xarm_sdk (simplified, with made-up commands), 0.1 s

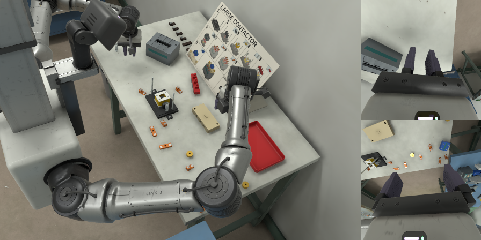R 547 -168 303, 0 0 -100, 0 -100 0, 94. L 439 406 115, 0 0 -100, -89 46 0, 26. Base. Camera 40 -660 1188, 33 49 -81, 89 -45 9
right.set_servo_cartesian([547.0, -167.8, 303.0, -180.0, 0.0, 0.0])
right.set_gripper_position(850)
left.set_servo_cartesian([438.5, 406.3, 115.4, -180.0, -0.2, -117.5])
left.set_gripper_position(234)
base.move(0.0, 0.0, 0.0)

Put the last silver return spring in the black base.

right.set_servo_cartesian([547.0, -167.7, 302.9, -180.0, 0.0, 0.0])
left.set_servo_cartesian([429.7, 470.1, 97.8, -180.1, -0.1, -103.8])
